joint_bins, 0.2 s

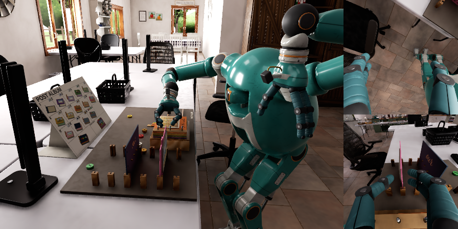R joints 70 66 -54 127 -128 23 -68, 480 3 902, 38 85 -37, 91 -41 -1, 29, tips 0 -24 146, 12 23 147, -12 23 146. L joints 85 129 -42 120 -56 96 -66, 319 424 1053, 0 0 -100, 0 -100 0, 126, tips 0 75 145, 12 -74 147, -12 -74 147. Torso joints 394. Base. Camera 776 847 1275, -33 -88 -35, -94 35 1

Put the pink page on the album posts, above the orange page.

128 125 128 126 127 129 128 59 128 128 128 128 128 128 128 128 128 128 128 128 128 128 128 128 255 128 128 128 128 128 128 128 128 128 128 128 128 128
